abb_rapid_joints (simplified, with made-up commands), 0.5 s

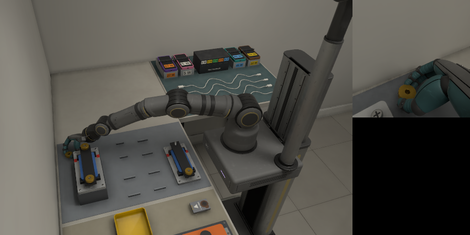R joints 12 74 -14 49 24 9 39, 727 -203 15, 49 28 -83, 51 -86 1, 24, tips 13 22 104, 20 57 105, 6 59 104. Torso joints 558. Base. Camera 633 784 988, -27 -72 -64, -95 32 4
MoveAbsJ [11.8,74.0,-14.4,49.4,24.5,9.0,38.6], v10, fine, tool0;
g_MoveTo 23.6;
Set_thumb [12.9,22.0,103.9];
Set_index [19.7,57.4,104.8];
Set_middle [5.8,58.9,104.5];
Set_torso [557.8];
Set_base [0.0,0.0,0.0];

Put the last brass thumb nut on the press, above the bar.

MoveAbsJ [10.9,67.5,-15.5,53.1,24.2,12.3,38.8], v80, fine, tool0;
g_MoveTo 8.6;
Set_thumb [12.9,28.5,102.9];
Set_index [19.6,52.9,104.6];
Set_middle [5.2,54.1,104.4];
